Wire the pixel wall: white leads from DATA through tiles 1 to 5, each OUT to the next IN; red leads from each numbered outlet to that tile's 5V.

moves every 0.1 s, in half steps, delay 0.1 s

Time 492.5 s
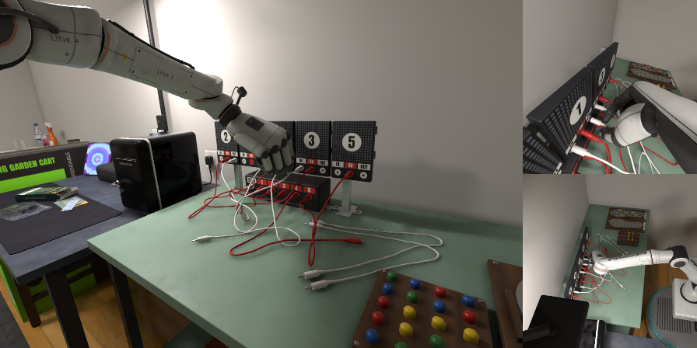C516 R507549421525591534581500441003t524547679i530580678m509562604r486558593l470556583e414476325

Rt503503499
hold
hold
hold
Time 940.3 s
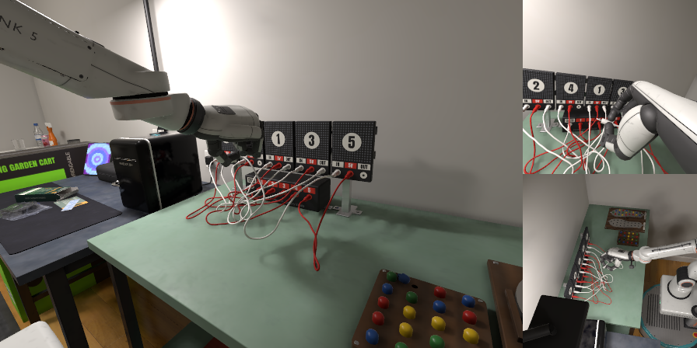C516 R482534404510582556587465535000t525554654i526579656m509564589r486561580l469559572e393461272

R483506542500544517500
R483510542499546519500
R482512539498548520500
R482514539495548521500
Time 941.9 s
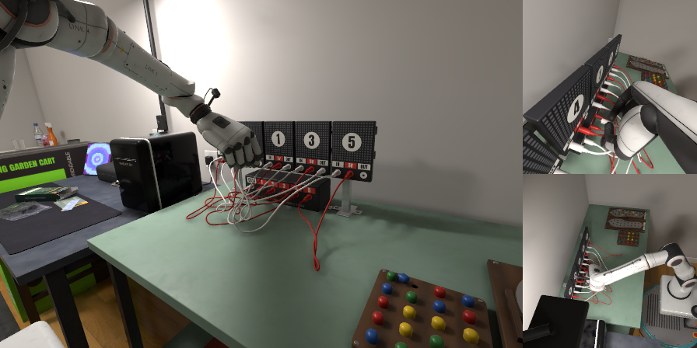C516 R484550437522592532580502440000t525554654i526579656m509564589r486561580l469559572e416469335

R508502513
Rt501505498i501495498m500500499
Rt501503499i500497499
Rm500500501r499500500
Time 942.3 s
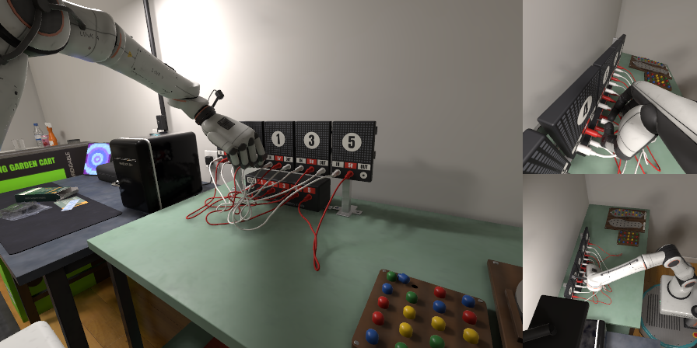C516 R486550439522592533580502440000t525554654i526579656m509564589r486561580l469559572e417470338

Rt501503498r500500501l501500501
R500500503499500502500m500500502
R501500506495502504500
R503500510494504505500
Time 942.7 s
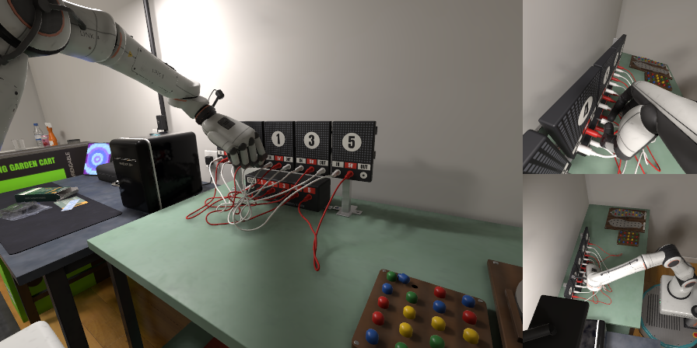C516 R486550440522592533580503440000t526553654i526579657m509564590r486561581l469559573e418470338

R503502510495502504500
Rt501504498
R500502503
R499500502500500500500
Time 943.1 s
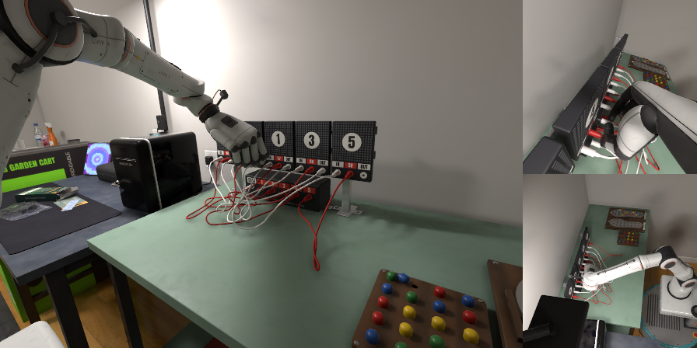C516 R487550441519594529579503439000t526553654i526579657m509564591r486561581l469559573e419473342

hold
hold
hold
R497500500497500500500
R496500502496500502500
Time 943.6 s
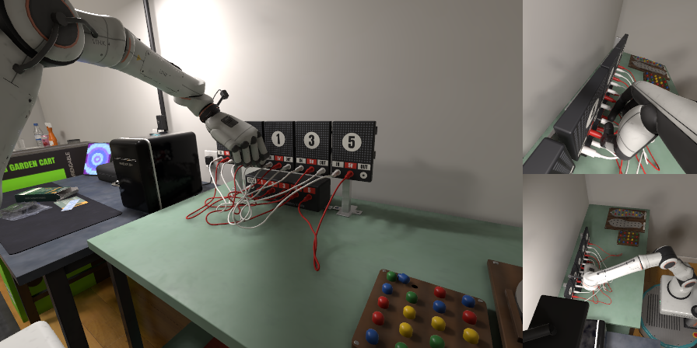C516 R487550441519594529579503439000t526553654i526579657m509564591r486561581l469559573e419473342

hold
hold
R499502502
hold
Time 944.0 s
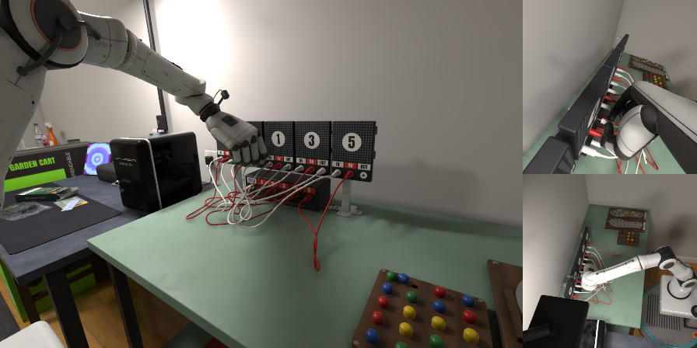C516 R487550441518594527579502439000t526553654i526579657m509564591r486561581l469559573e419474343

R500500503
hold
hold
R497502500
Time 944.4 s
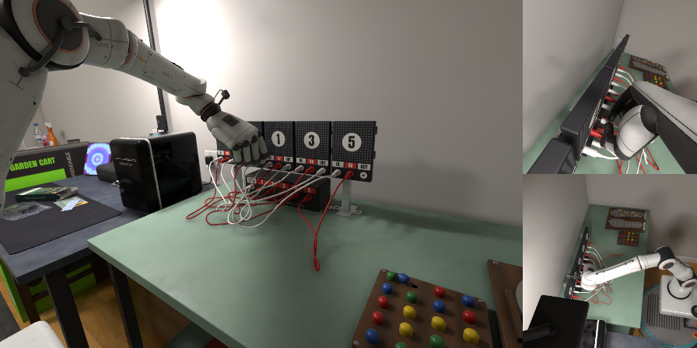C516 R487550442518594527579503439000t526553654i526579657m509564591r486561581l469559573e419474343

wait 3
R499500502
hold
R499500502
R499500502
hold
hold
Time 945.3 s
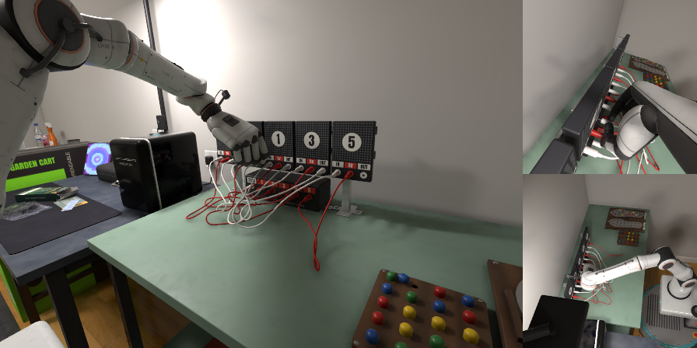C516 R488550442518594527579503439000t526553654i526579657m509564591r486561581l469559573e420474344

hold
hold
R499498502t501503499m500500501r499500501l500499501
R500498500t501505498i501495497r499500500
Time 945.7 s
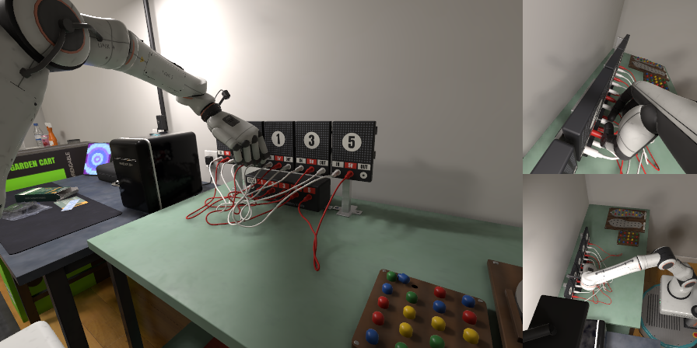C516 R488550442518594527579503439000t526553654i526579657m509564591r486561581l469559573e420474344

R500500500t501507497i501493496m500500499l501500500
R500500500t501506497r500501498l500501499
R499500502i501494497
R500500503t501507497i501493497m500500499
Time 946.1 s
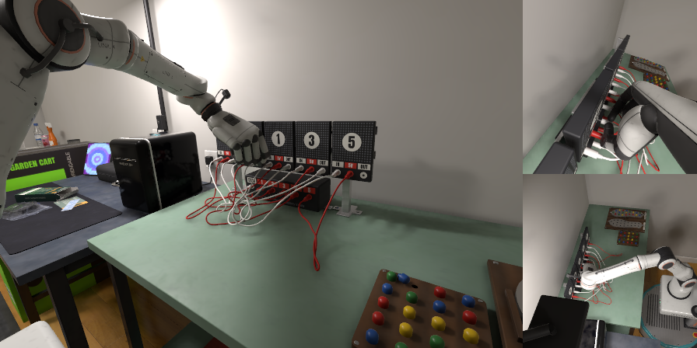C516 R488550442518594527579503439000t526553655i526579656m509564590r485561581l469559573e420474344

Rt501509496i501492496
R500500503t502510495i502491495
Rt502512494i502489494l501500499
Rt502513493i502488493
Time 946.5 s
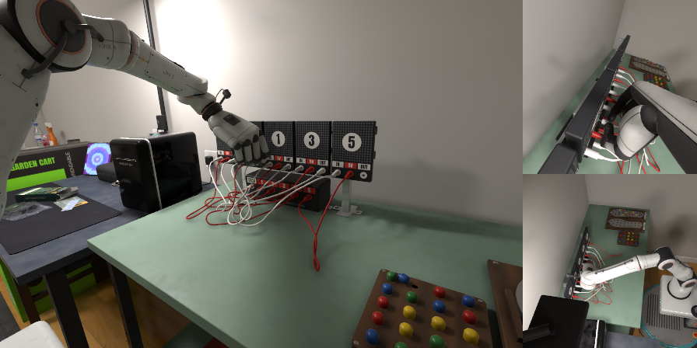C516 R488550442518594527579502439000t526553655i526579656m509564589r486561580l468559573e420475344

Rt502515493i503487493
hold
hold
Ri502486492
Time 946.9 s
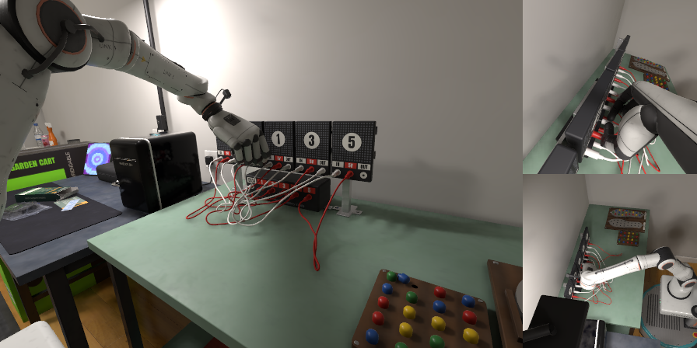C516 R488550442518594527579502439000t526554655i527579657m509564589r486561580l469559572e420475344

hold
hold
Rt503517491i502484490
Rt504520488i503480487
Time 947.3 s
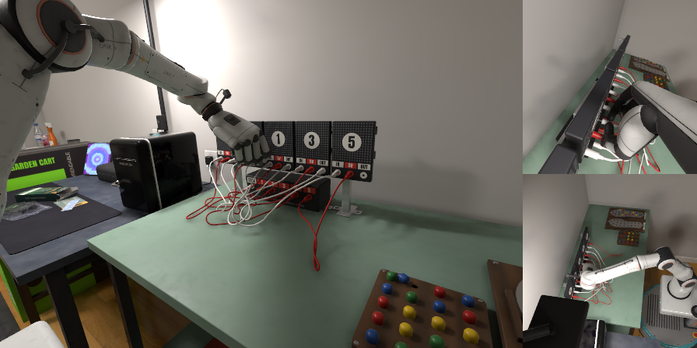C516 R488550442518594527579502439000t525554655i527579657m509564589r486561580l469559572e420475344

Rt504521488
hold
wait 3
Rt505525485i505477485
Ri505476484
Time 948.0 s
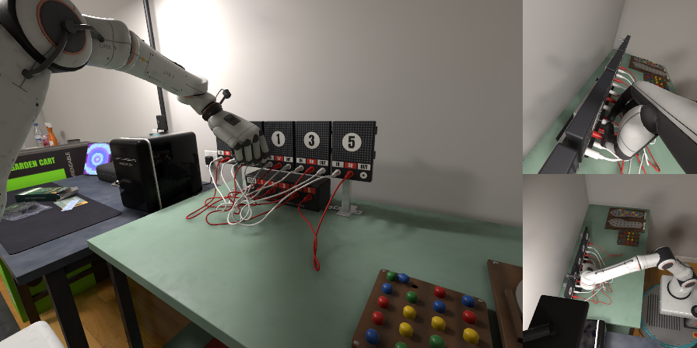C516 R488550443518594527579502439000t525554655i526579657m509564589r486561580l469559572e420475344

Rt505526484
hold
R499500502
R500500503
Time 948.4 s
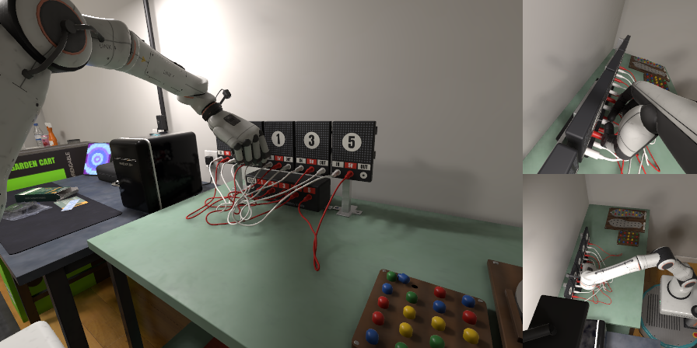C516 R488550443518594527579502439000t525554655i526579657m509564589r486561580l469559572e420475344

R502500504
R501498506
R501498506
R501498506
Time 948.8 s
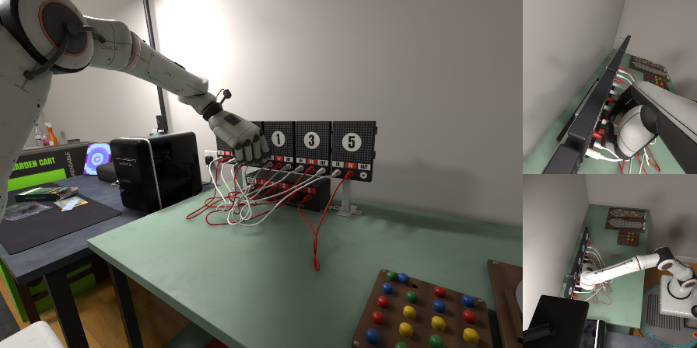C516 R489550443518594527579502439000t525554655i526579657m509564589r486561580l469559572e420475344

R502500504
hold
hold
hold
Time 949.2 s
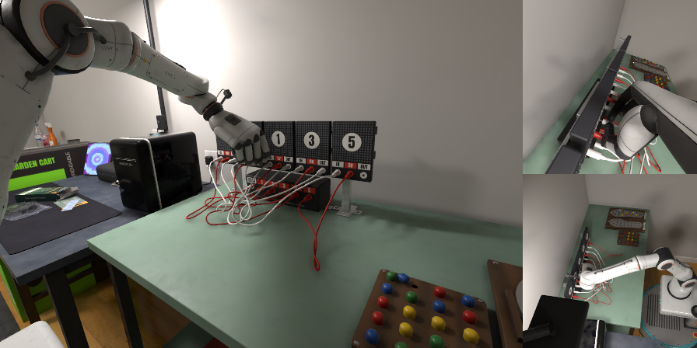C516 R489550443518594527579503439000t525554655i526579657m509564589r486561580l469559572e420475345

R500498503t506527484i505475483
R501498506
R503498507
hold
R504498508
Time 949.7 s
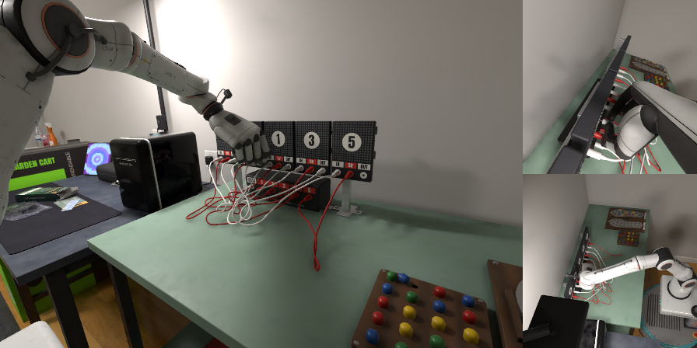C516 R489550443518595527579503438000t525554655i526579657m509564589r486561580l469559572e420476345

R506498509
hold
R504498508
Rt508527483
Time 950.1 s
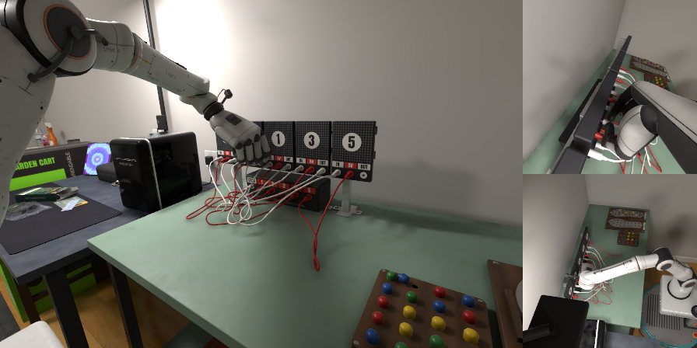C516 R489550444518595527579502438000t524554655i526579657m509564589r486561580l469559572e421476346

hold
hold
R501500506
R503500507
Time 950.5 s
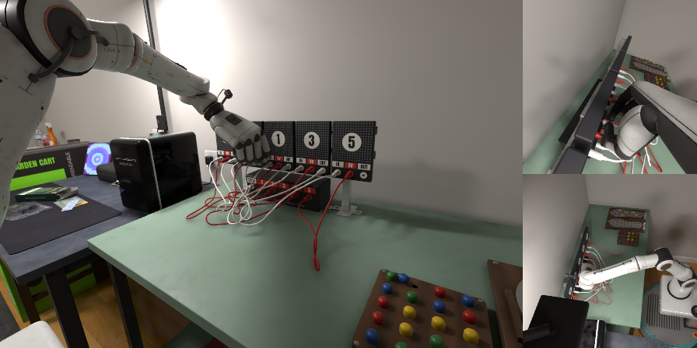C516 R489550444518595527579502438000t525554655i526579657m509564589r486561580l469559572e421476346

hold
R504500508
R505502511
hold
R505500511
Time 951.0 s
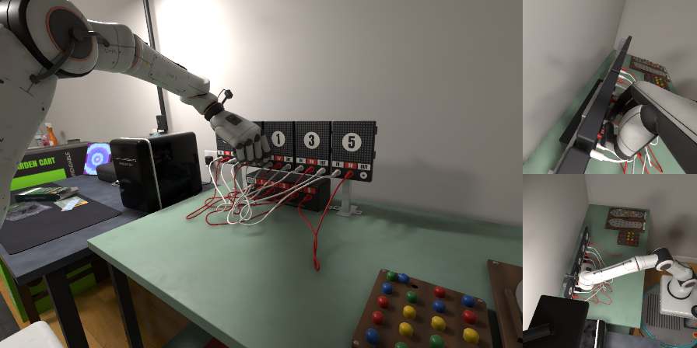C516 R489550444519594527579502438000t526554655i526579657m509564589r486561580l469559572e421477346

R505500511
hold
hold
hold
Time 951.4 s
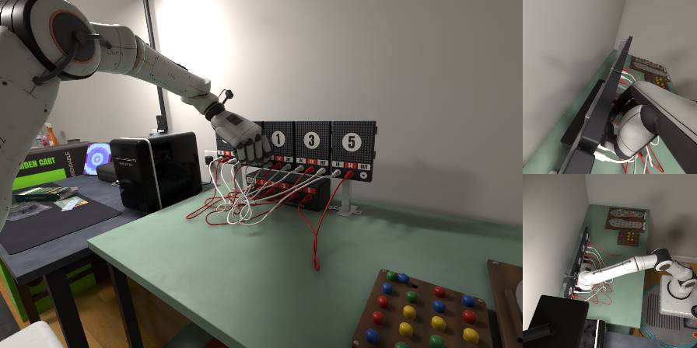C516 R490550445519594527579502438000t526554655i526579657m509564589r486561580l469559572e421477347

hold
R503502507
hold
R503504507
hold
hold
R503504507
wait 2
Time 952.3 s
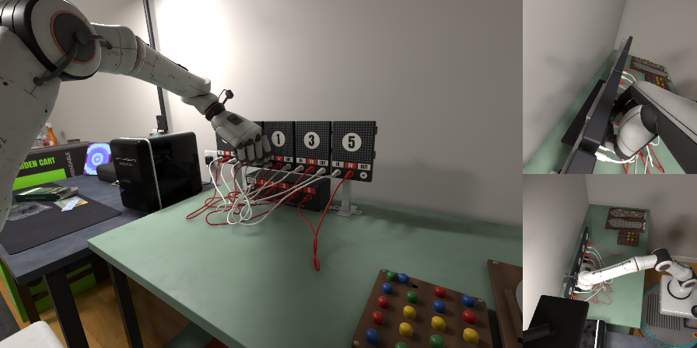C516 R490550445519594527579502438000t526554655i526579657m509564589r486561580l469559572e421477347

hold
R500504503
R499502502
hold
R499500502
hold
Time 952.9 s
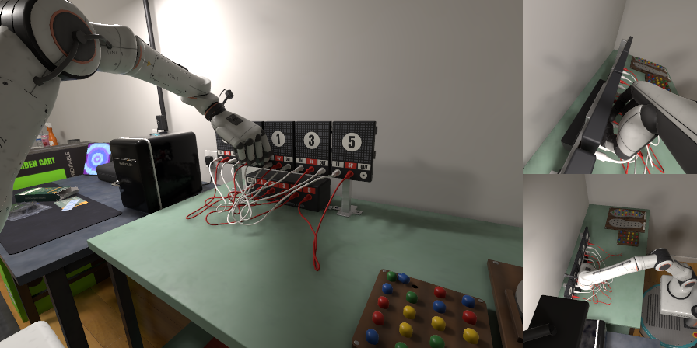C516 R490550445519594527579502438000t527554655i526579657m509564589r486561580l469559572e421477347

hold
Rt503515492i503486492
Rt499500500i500499500
Rt500499500i500501500
Rt500498500i499502500
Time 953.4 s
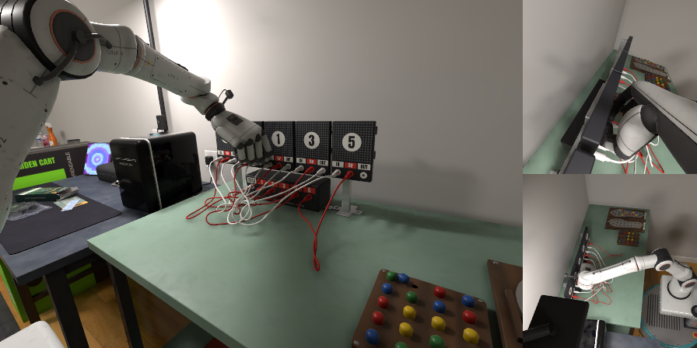C516 R490550445519594527579502438000t526553656i527579657m509564589r486561580l469559572e421477347

Rt500497500i499503500
Rt500497500i499504500
Rt500496500i499505500
Ri499505500
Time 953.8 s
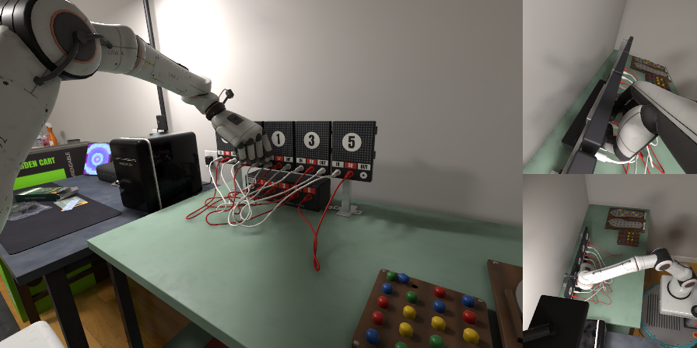C516 R490550445518594527579502439001t526550655i526582657m509564589r486561580l469559572e421477347

Ri499505501
hold
Rt500499500
Rr501500500l499500500
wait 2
R498502499r499500500l501500500
R497496498i500501501
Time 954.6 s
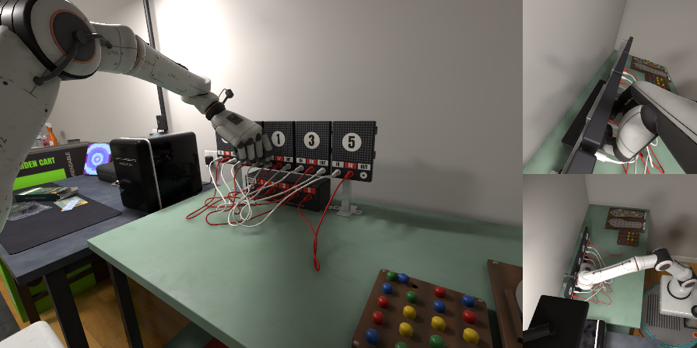C516 R490549445519594527579502439006t527548655i525586657m509564589r487561580l468559572e421477347

R493490495501500498500
R487482491502500497500i500499500m500499503r500499502l501499502
R481480482503498492500t499501499i500498499m500499508l500500504
R474484474502496487500t498501499m500497510r500497508l501498505
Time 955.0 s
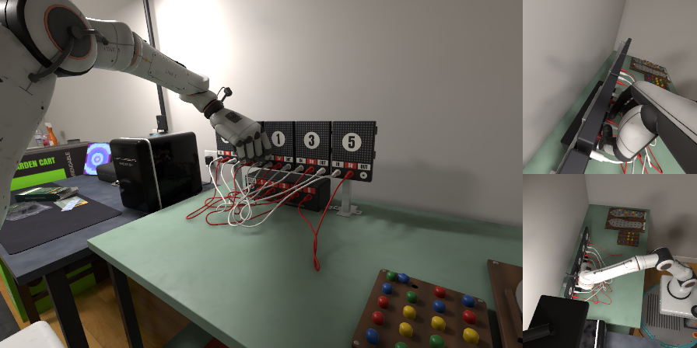C516 R489547444520594528579502439006t527548655i525587658m509563590r486561580l468559572e420475345

R473488473503496485500m499499510r500498505l501497508
R478492479503496490500m500500503r500499504
R487496488502498494500m500500503r500497505l500501504
R492498494500500497500m500500503l501500503
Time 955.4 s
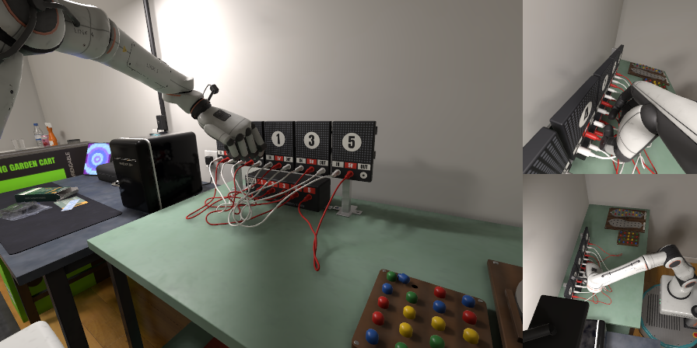C516 R485544439527591531581496441004t525549654i525585657m509561601r486558587l469556581e416470337

Rr500498504
Rm500501503r500501502
Rm500501502r500501502l501499501
Rr500501502
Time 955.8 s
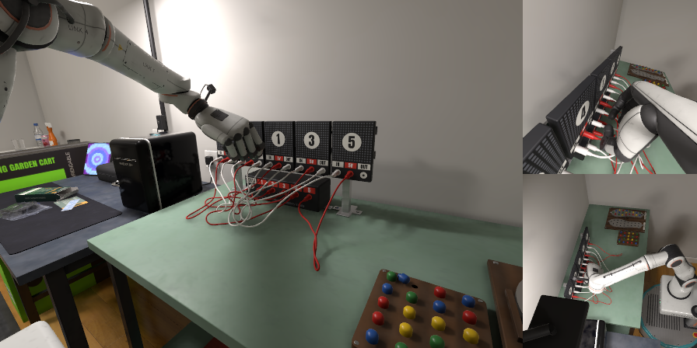C516 R484544438528591531581495441004t525549654i525585657m509561604r486556592l470556584e415469336

Rl500500501
Rt507509507i503492502r500501501
Rt507514507
Rt506515505i503492502
Rt502508504i502491501
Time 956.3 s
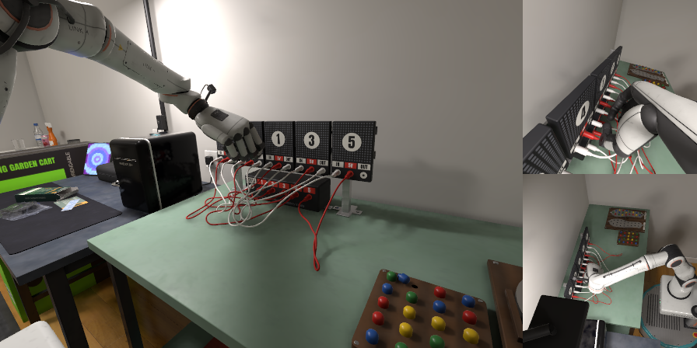C516 R485544438528591531581495441000t530555660i528580659m509562605r486557594l470556585e415469336

Rt500503504i501491500
Rt500501504i500491500
Rt500501503i500491500
Rt500501503i500491500
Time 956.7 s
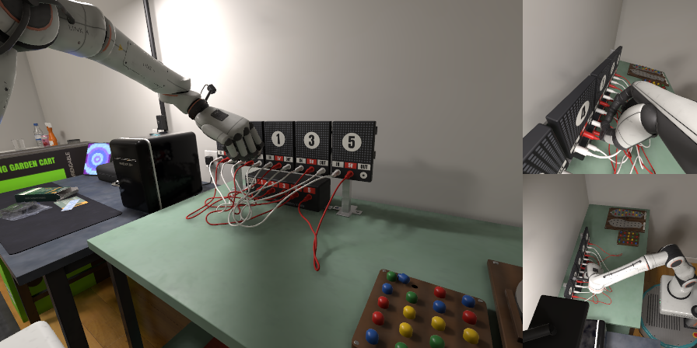C516 R485544438528591531581495441000t531559666i530576663m509562605r486557594l470556585e415469336

Rt499501503i499492500
Rt499501502i499495501
Rt499500502i499497502
Rt500499502i500499502
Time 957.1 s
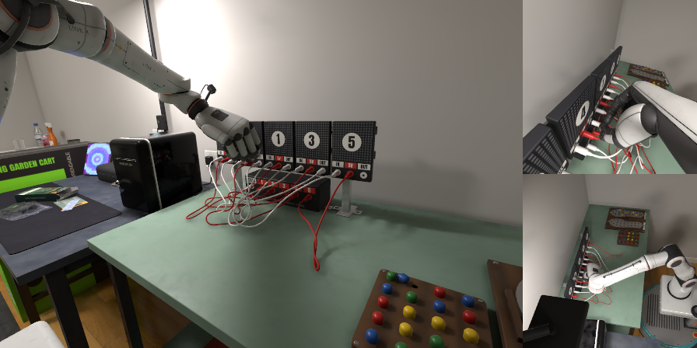C516 R485544438528591531581495441000t531556671i529573667m509562605r486557594l470556585e415469336

Rt499498503i500501503
Rt499496503i500503503
Rt499495503i500503503
Ri501504503
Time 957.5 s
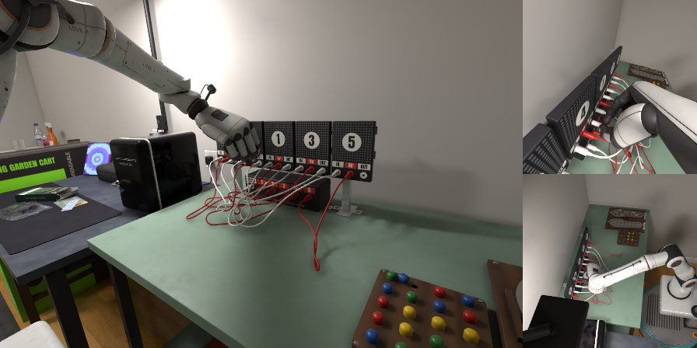C516 R485544438528591531581495441000t530552676i529576672m509562605r486557594l470556585e415469336

Ri501505503
Ri500505503
Ri500505503
hold
hold
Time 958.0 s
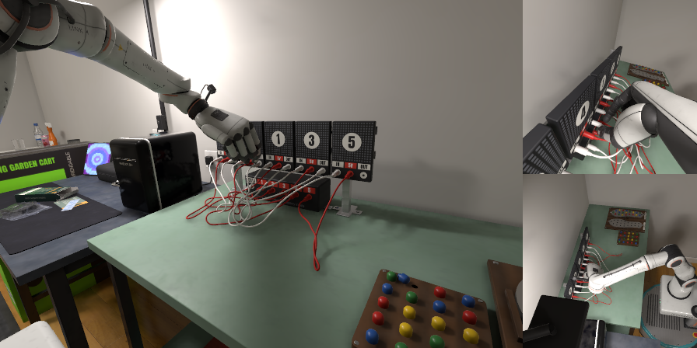C516 R485544438528591531581495441002t529549677i530583677m509562605r486557594l470556585e415469336

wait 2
R497506500
R497512500
R498516499
R498514499
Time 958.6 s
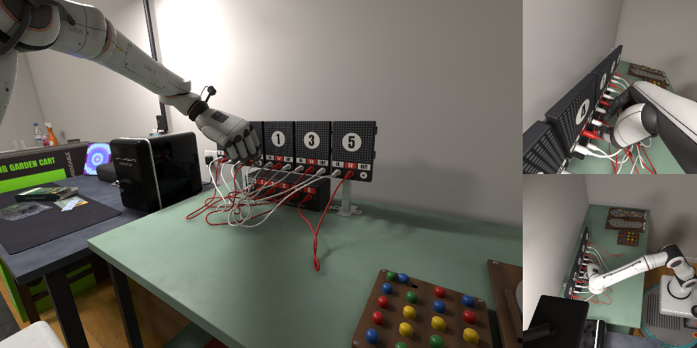C516 R484545438528591531581495441003t529549677i530584678m509562605r486557594l470556585e415469336

R498512499
R496512499
hold
R497504500
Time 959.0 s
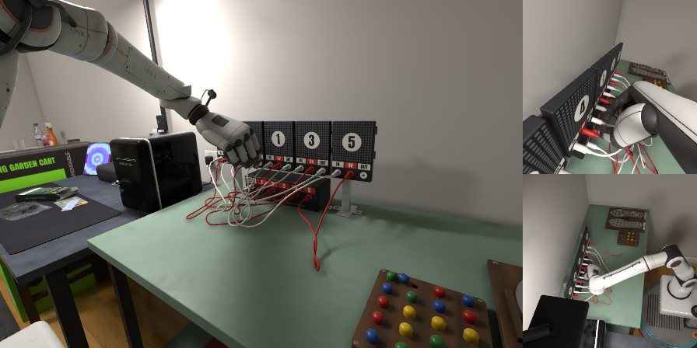C516 R484548438528591531581495441002t530550677i530584678m509562605r486557594l470556585e416469337

hold
Rt499498501
Rt499497501
Rt498497501
Rt498496500
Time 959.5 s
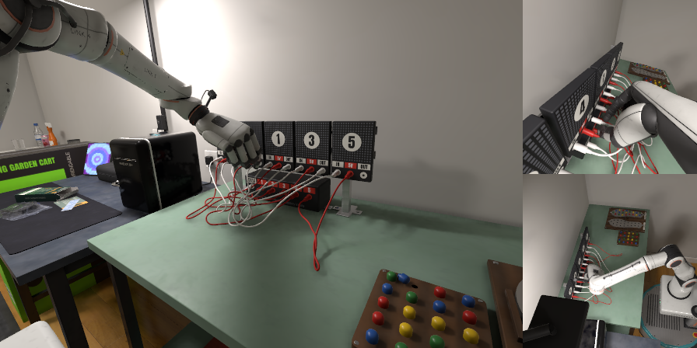C516 R485548438528591531581495441002t530549677i530584678m509562605r486557594l470556585e416469337

Rt503507499i500495500
Rt504512498
Rt502512499
Rt494507499i500497500
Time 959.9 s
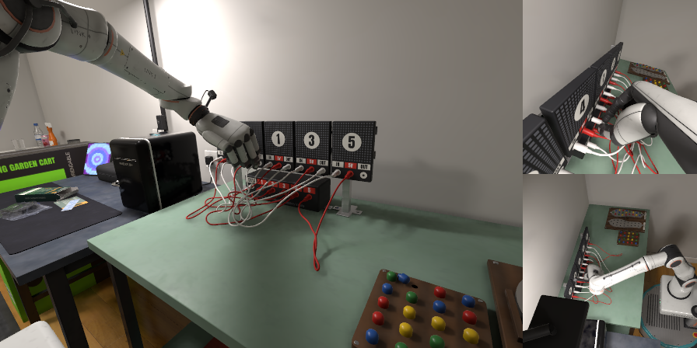C516 R484548438528591531581495441000t532556676i530581678m509562605r486557594l470556585e416469337

Rt495505499i500495499
Rt497504499i500493499
Rt502503499i499491497
Rt506503499i499490496
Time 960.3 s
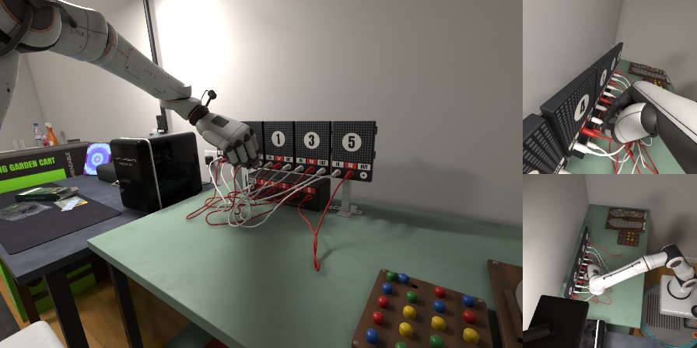C516 R484548438528591531581495441000t528558677i530581679m509562605r486557594l470556585e416469337

hold
R497502500t506504499
hold
hold
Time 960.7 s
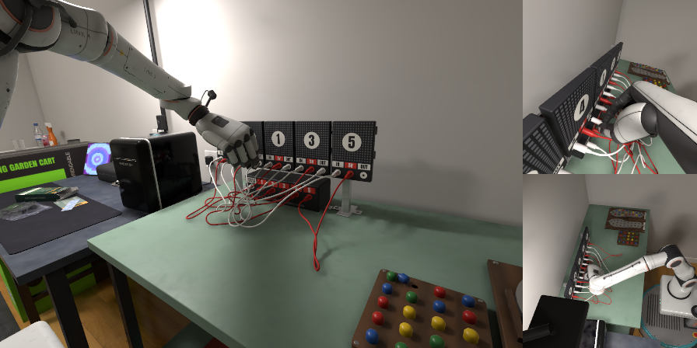C516 R484548438528591531581495441000t532556677i530578678m509562605r486557594l470556585e416469337

Rt500511495i499490495
Rt500517491i499486494
Rt500521488i499483492
Rt501526485i499482492
